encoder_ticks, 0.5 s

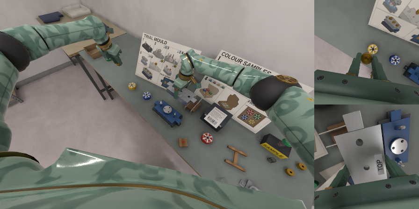R joints 81 6 -93 57 -127 94 -31, 551 -41 123, 0 0 -100, -82 57 0, 80. L joints 94 44 -100 64 113 -74 27, 634 352 215, 29 -7 -95, -25 -97 -1, 27. Torso joints 388. Base. Camera 120 14 612, 55 11 -83, 19 -98 0
2972,2118,987,2698,602,3118,1694,80,3122,2545,905,2778,3331,1203,2358,27,388,0,0,2048

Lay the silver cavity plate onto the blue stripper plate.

2967,2130,976,2845,569,3133,1825,70,3122,2546,905,2780,3331,1203,2359,0,388,0,0,2048
